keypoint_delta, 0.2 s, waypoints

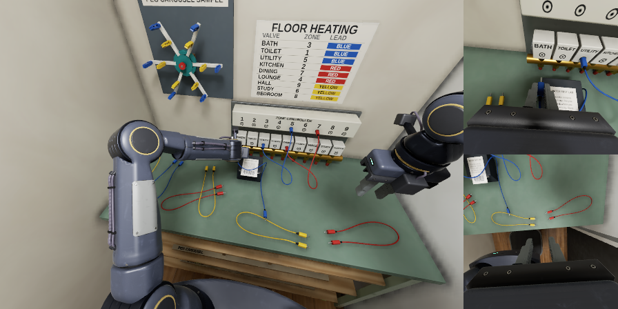R 323 344 239, 2 99 15, 98 0 -18, 32. L 29 571 620, 13 69 71, 98 0 -17, 13. Base. Camera 709, 0 69 73, 100 0 0

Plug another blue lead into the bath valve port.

R501500500500501500500501500 L504516526487499504512499500 B499500500
